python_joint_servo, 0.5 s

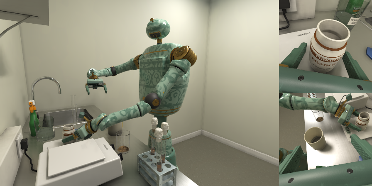R joints 58 63 -67 106 -76 62 -80, 426 -173 260, 6 82 -57, 100 -8 0, 109. L joints 34 -9 -11 43 -131 30 -73, 633 7 56, 71 -56 -43, -61 -79 1, 82. Torso joints 510. Camera 697 823 406, -52 -84 -15, -85 53 0
right.servo_j([1.018, 1.095, -1.164, 1.843, -1.321, 1.085, -1.392])
right.gripper.move(0.109)
left.servo_j([0.595, -0.150, -0.189, 0.758, -2.284, 0.520, -1.278])
left.gripper.move(0.082)
torso.move(0.510)

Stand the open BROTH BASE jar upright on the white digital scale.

right.servo_j([1.018, 1.095, -1.164, 1.846, -1.322, 1.083, -1.390])
left.servo_j([0.503, -0.107, -0.219, 1.003, -2.485, 0.634, -1.082])
left.gripper.move(0.095)
